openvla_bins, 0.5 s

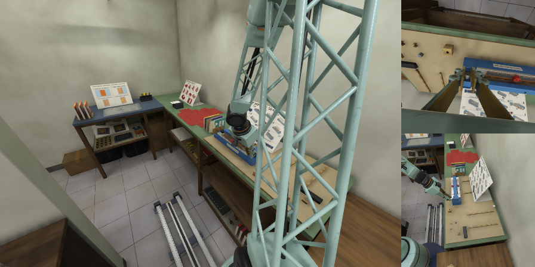R 298 117 807, 43 59 68, -53 -45 72, 16. Base. Camera 648, 0 -85 -53

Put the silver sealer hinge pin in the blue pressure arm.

135 125 132 128 128 128 12 128 128 128
